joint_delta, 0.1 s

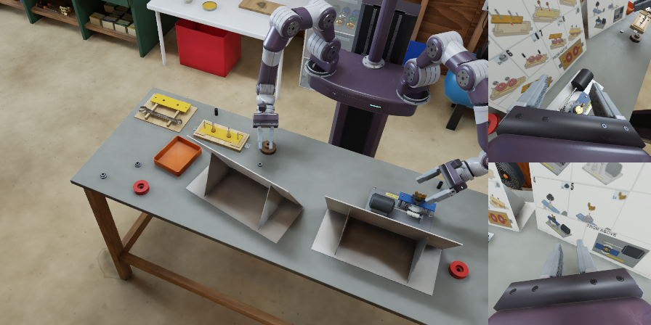R joints 31 17 52 103 -61 -50 -172, 463 -256 144, 74 34 -59, 42 -91 0, 28. L joints 43 22 55 64 -124 -68 -139, 457 329 186, 40 -67 -62, -86 -51 -1, 80. Torso joints 790. Base. Camera 1597 159 1452, -60 -26 -76, -41 91 1

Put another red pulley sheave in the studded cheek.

R501501500500499500500500 L500499501501500501500500 B518554499
